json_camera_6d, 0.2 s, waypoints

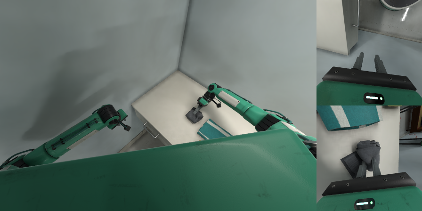R 278 51 873, -49 76 42, -58 8 -81, 18. L -228 101 723, -3 29 96, -72 66 -22, 34. Base. Camera 1610, 0 -53 -85
{"right": {"position": [0.278, 0.051, 0.873], "rotation": [0.650, 0.643, -0.405, -0.581, 0.077, -0.810], "gripper": 0.018}, "left": {"position": [-0.228, 0.101, 0.723], "rotation": [0.691, 0.696, -0.194, -0.722, 0.656, -0.220], "gripper": 0.034}, "base": [0.000, 0.000, 0.000]}

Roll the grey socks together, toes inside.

{"right": {"position": [0.283, 0.048, 0.876], "rotation": [0.653, 0.643, -0.400, -0.576, 0.080, -0.813], "gripper": 0.034}, "left": {"position": [-0.228, 0.102, 0.723], "rotation": [0.692, 0.695, -0.195, -0.722, 0.657, -0.219], "gripper": 0.034}, "base": [0.000, 0.000, 0.000]}
